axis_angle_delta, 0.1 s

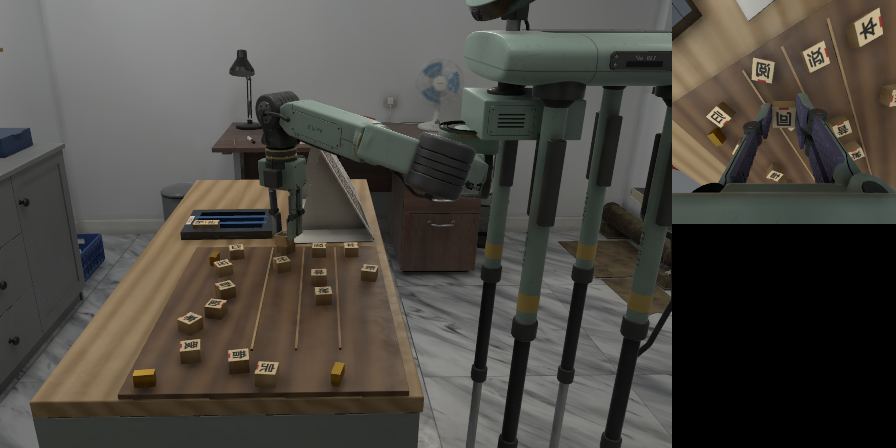R 621 102 87, -3 1 -100, -89 45 3, 29. Base. Camera 519 1206 508, 0 -94 -35, -100 0 0

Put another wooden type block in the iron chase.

position: 2.8 -2.2 0.0; rotation: 0.05 0.01 -1.00 9.9; gripper: 2.1
base: 0.0 0.0 0.0
